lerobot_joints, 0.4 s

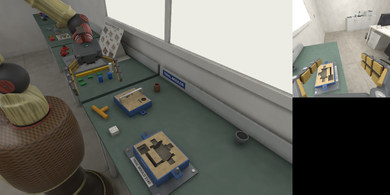R joints 34 -21 27 129 -72 66 -48, 169 -385 1226, -42 -77 -48, -87 49 -3, 132. Torso joints 266. Camera -99 -801 1524, 62 51 -60, 61 -79 -5
{"j1.pos": 34.2, "j2.pos": -21.4, "j3.pos": 27.4, "j4.pos": 128.8, "j5.pos": -72.1, "j6.pos": 66.1, "j7.pos": -48.5, "grip.pos": 100, "t1.pos": 265.9}

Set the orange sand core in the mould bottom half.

{"j1.pos": 33.1, "j2.pos": -22.2, "j3.pos": 27.6, "j4.pos": 129.8, "j5.pos": -71.0, "j6.pos": 64.6, "j7.pos": -47.9, "grip.pos": 70, "t1.pos": 265.9}
